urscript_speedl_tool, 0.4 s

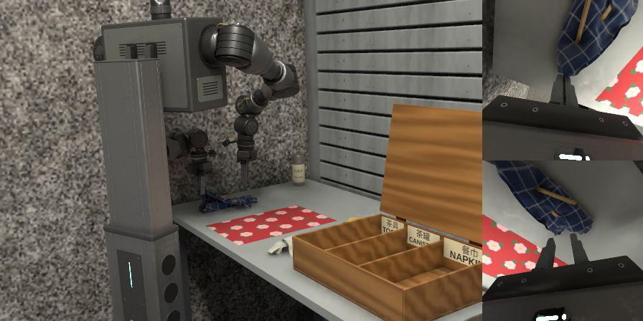R -14 523 2132, -8 100 2, 20 0 98, 30. L -184 553 2086, 0 100 0, 66 0 -75, 2. Base. Camera 639, -1 21 98, 100 6 0

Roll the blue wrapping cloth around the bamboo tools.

speedl(in_tool([0.047, 0.013, 0.016, 0.03, -0.07, -0.61]), a=5) # right
rq_move(185) # right
speedl(in_tool([0.000, 0.000, 0.000, 0.00, 0.00, 0.00]), a=5) # left
rq_move(255) # left
set_base([0.000, 0.000, 0.000])
